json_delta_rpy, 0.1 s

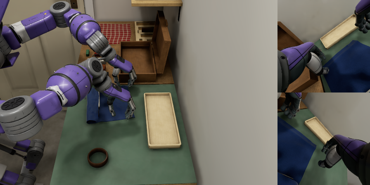R 616 -84 910, -2 -20 -98, 100 8 -4, 34, tips 15 22 124, 21 70 125, 4 71 125, -12 71 122. L 627 108 898, -1 -4 -100, -100 6 1, 32, tips 15 -24 124, 21 -70 125, 4 -71 125, -13 -71 122. Base. Camera 649 -789 1634, 4 75 -66, 100 -4 2

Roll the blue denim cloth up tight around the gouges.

{"right": {"position": {"x": 8.7, "y": 16.9, "z": -2.7}, "rotation": {"roll": 4.1, "pitch": -0.1, "yaw": 2.1}, "grip": 0.30, "thumb": {"thumb_x": 0.0, "thumb_y": -5.6, "thumb_z": 1.0}, "index": {"index_x": 0.0, "index_y": 3.5, "index_z": 1.0}, "middle": {"middle_x": 0.0, "middle_y": 0.4, "middle_z": 1.0}}, "left": {"grip": 0.34}}
